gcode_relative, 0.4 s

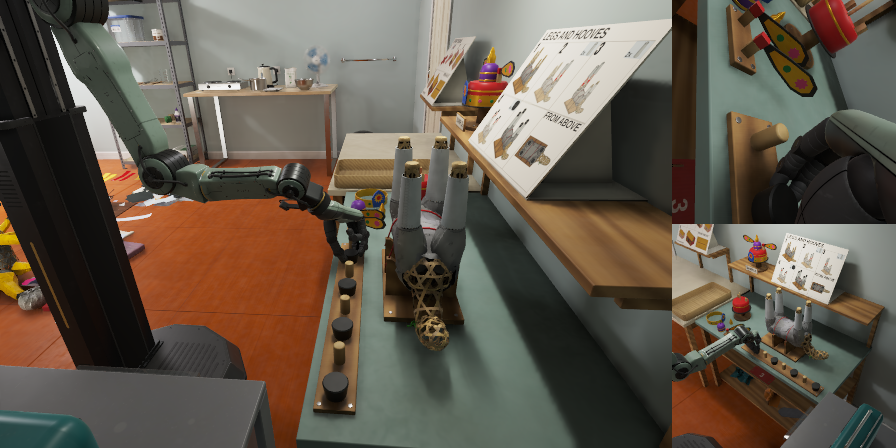R 684 9 35, 26 -23 -94, 67 74 0, 32, tips 19 30 148, 31 81 150, 8 81 149, -14 48 76. Base. Camera 759 -864 544, -12 89 -43, 99 11 -3

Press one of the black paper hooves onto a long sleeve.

G91 G1 X0.1 Y-0.3 Z32.8 A0.0 B0.0 C0.0 S17.3
M100 (thumb) -0.2 -5.8 2.9
M100 (index) 1.1 1.1 1.8
M100 (middle) -0.5 0.9 1.2
M100 (ring) 0.0 1.1 -4.5
